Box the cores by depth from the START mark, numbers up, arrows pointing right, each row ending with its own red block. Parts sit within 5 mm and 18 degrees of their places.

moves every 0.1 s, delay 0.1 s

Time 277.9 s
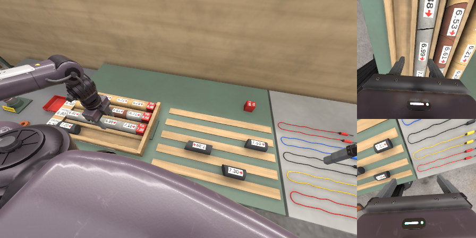C557 R621604274500600500590500456110e613508203 L418642337500600500523500597063e379548281 E526557

L552499491
L552499490
L553500489
L552500488
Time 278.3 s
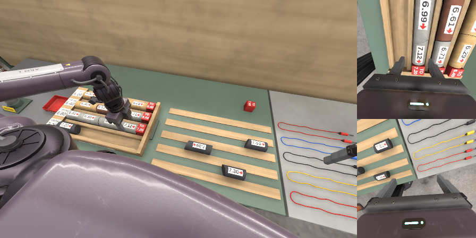C557 R621604273500600500590500456110e613508203 L441642334500600500523500597063e384551294 E526557

L551499487
L551499486e533510540
L551499485e540505541
L551499484e544498540
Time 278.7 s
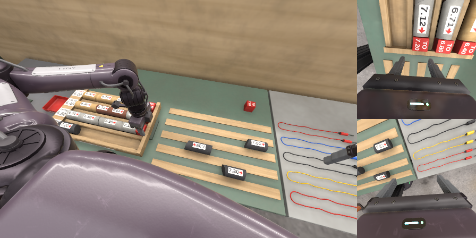C558 R621604273500600500590500456110e613508203 L464642328500600500523500597063e396557311 E526557

L550499483e551489538
L550499482e556483535
L549499481e560482529
L549499479e563478522
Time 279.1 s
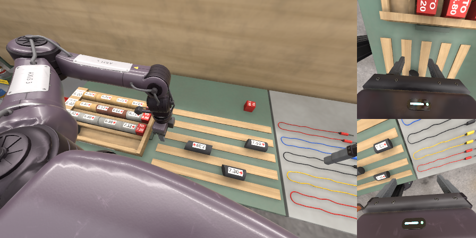C558 R621603273500600500590500456110e613508202 L487642321500600500523500597063e418552328 E526557

L549500479e566478515
L547500478e563487508
L547499477
L547499476
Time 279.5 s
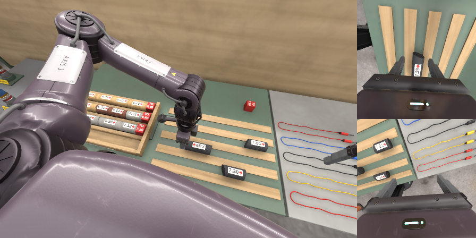C558 R621604273500600500590500456110e613508202 L508642313499600500523500597063e445544335 E526557

L546500475e555502494
L546499475e556493488
L545500474e552494485
L544501473e550502481
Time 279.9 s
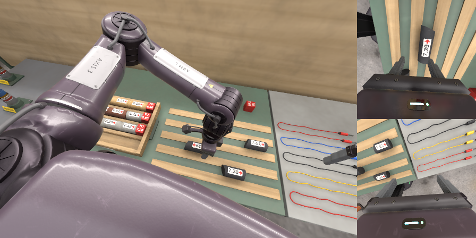C558 R621604273500600500590500456110e613508202 L530642302500600500523500597063e470544333 E526557

L544503473
L542506473
L536507475
L528506480
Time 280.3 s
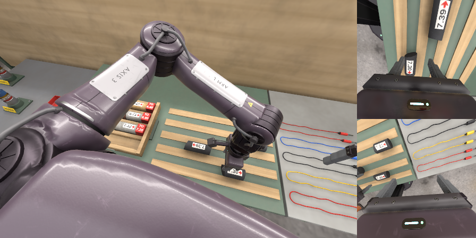C557 R621604273500600500590500456110e612508203 L550644290499600500523500597063e491547324 E526557

L519505486
L509503492
L502501497
hold
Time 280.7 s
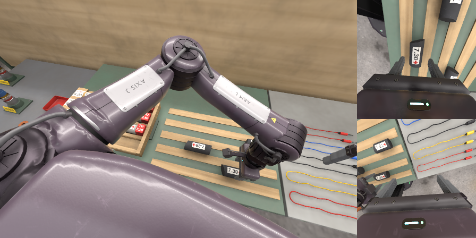C557 R620604273500600500590500456110e612508203 L559647284500600500523500597063e499550318 E526557

L499499500
hold
hold
hold
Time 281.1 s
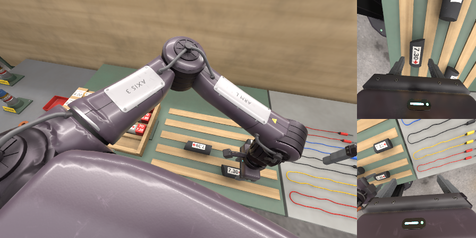C557 R621604273500600500590500456110e612508203 L559647284500600500523500597063e500550317 E526557

hold
L497500500
L496500501
hold
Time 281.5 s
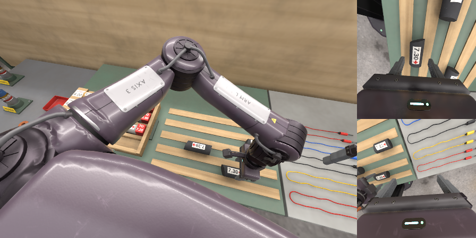C557 R621604273500600500590500456110e612508203 L559647284500600500523500597063e500550318 E526557

hold
hold
L500507498
L500516497
L499521498e506510495
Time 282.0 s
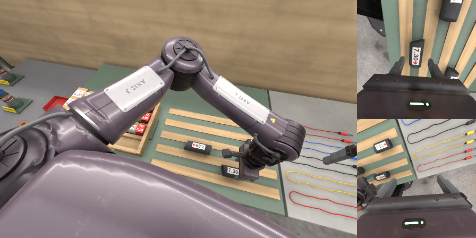C557 R621604273500600500590500456110e612508203 L559648284500600500523500597063e500551317 E526557

L499522499e505510495
L499519500e504511496
L499515500e504508496
L498509499e503505497
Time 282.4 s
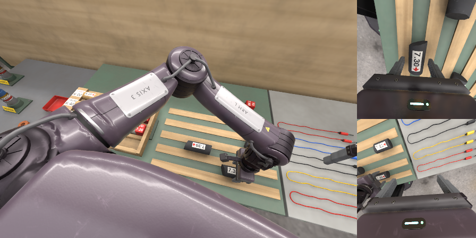C557 R621604273500600500590500456110e612508203 L559657284500600500523500597063e501555316 E526557

L499504499e502504498
hold
hold
hold
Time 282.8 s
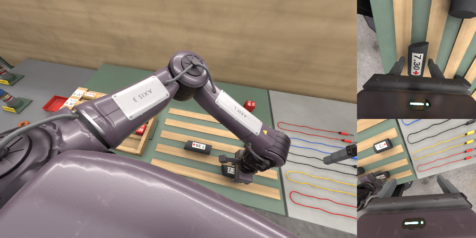C557 R621604273500600500590500456110e612508203 L559660283500600500523500597063e502557315 E526557

L498499500501500500467
hold
hold
hold
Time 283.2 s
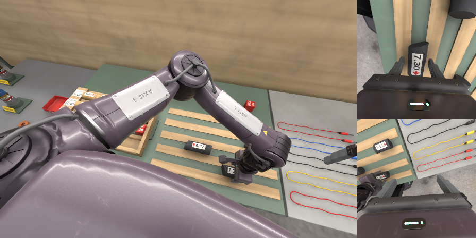C557 R621604273500600500590500456110e612508203 L559660284500600501523499597063e502556315 E526557

hold
hold
hold
hold
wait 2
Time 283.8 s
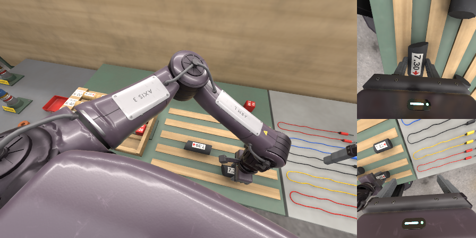C557 R621604273500600500590500456110e612508203 L559660284500600501523499597047e502556315 E526557

L499496499
L499490499
L499476500
L498460500
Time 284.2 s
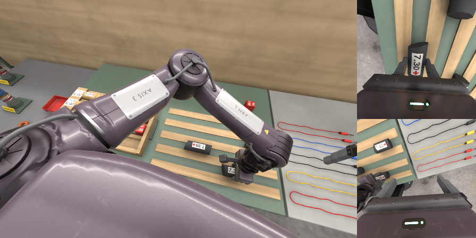C557 R620604273500600500590500456110e612508203 L559658283500600501524499597047e502556315 E526557

L494454502
L489461507e487475510
L480475513e482472512
L470488520e474479517
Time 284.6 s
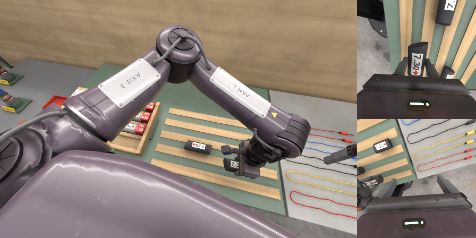C557 R620603273500600500590500456110e612508203 L556640286500600501524499597047e497545319 E526557

L462496526e465489522
L456499528e460494522
L453499528e455494521
L453498527e454494517
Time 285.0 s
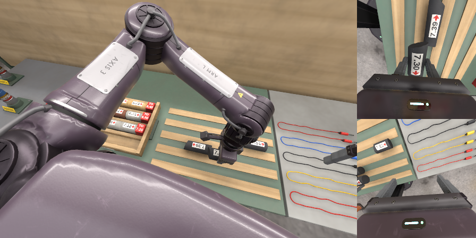C558 R620604273500600500590500456110e612508202 L539640297500600501524499597047e482540328 E526557

L453498526e452495514
L452498525e451496510
L452498523e448498507
L451498523
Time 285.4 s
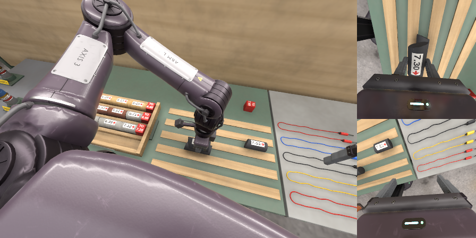C558 R621604273500600500590500456110e612508202 L519640309500600501524499597047e461538334 E526557

L450499522
L449499520
L449498519
L448498518
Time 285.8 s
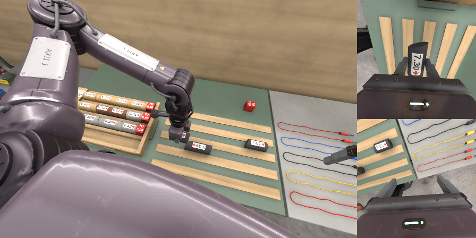C558 R621604273500600500590500456110e613508202 L497640318500600501524499597047e435538333 E526557

L448498517e444503477
L448498515e446505472
L448498514e450509468
L448498512e451516463
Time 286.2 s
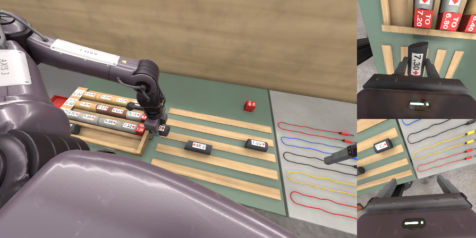C558 R621603273500600500590500456110e613508202 L474639326500600501524499597047e410540323 E526557

L448499510e454523458
L447499509e459525454
L447498508500500500500
L447498507e473520454
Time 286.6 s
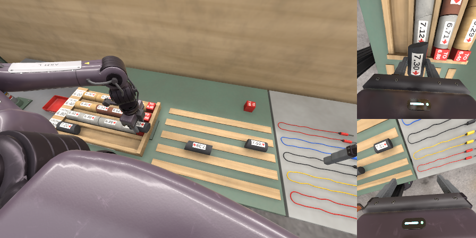C558 R621604273500600500590500456110e613508202 L451640330500600500524499597047e389549303 E526557

L446498505e480510458
L446498504e485500462
L446498502e489494466
L447498502e491489470
